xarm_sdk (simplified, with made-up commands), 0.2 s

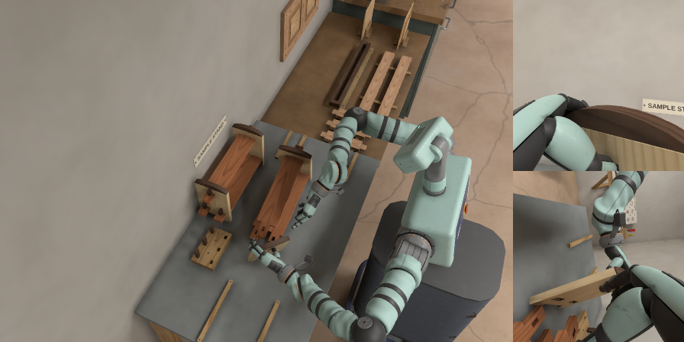R 469 192 990, 55 15 -82, -12 99 10, 59, tips 13 -10 103, 13 86 105, 5 36 62. L 537 335 984, 67 -67 -31, -69 -44 -57, 46, tips 20 -13 104, 19 -72 105, 4 -71 105. Base. Camera 209 999 2363, 27 -54 -80, -91 -42 -3
right.set_servo_cartesian([469.2, 191.6, 990.1, 172.9, 34.1, -177.0])
right.set_gripper_position(621)
right.move_thumb(13.1, -10.3, 103.3)
right.move_index(13.2, 85.9, 104.9)
right.move_middle(5.2, 36.5, 62.2)
left.set_servo_cartesian([537.3, 335.3, 983.7, -118.1, -49.6, -112.8])
left.set_gripper_position(486)
left.move_thumb(19.6, -13.1, 103.5)
left.move_index(18.9, -72.1, 104.8)
left.move_middle(4.5, -71.5, 105.5)
base.move(0.0, 0.0, 0.0)

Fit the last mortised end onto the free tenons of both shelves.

right.set_servo_cartesian([463.6, 201.2, 988.0, 176.9, 37.9, -167.1])
right.set_gripper_position(622)
right.move_thumb(12.4, -9.6, 103.7)
right.move_index(13.2, 89.3, 103.2)
right.move_middle(5.2, 36.2, 61.8)
left.set_servo_cartesian([539.3, 336.3, 979.1, -118.9, -50.3, -112.0])
left.set_gripper_position(523)
left.move_thumb(12.5, -6.1, 104.5)
left.move_index(17.8, -67.8, 105.5)
left.move_middle(3.5, -67.5, 105.6)
base.move(0.0, -0.1, 0.0)
